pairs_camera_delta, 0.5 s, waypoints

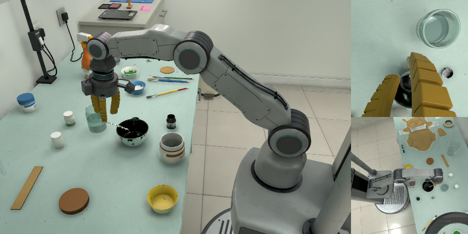R -234 -9 940, -11 78 62, -8 -63 78, 34. Camera 1413, 0 -80 -59

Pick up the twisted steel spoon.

position x=-6 y=+27 z=+25 rotation rx=-1.6 ry=+5.4 rz=-1.2 grip=-1
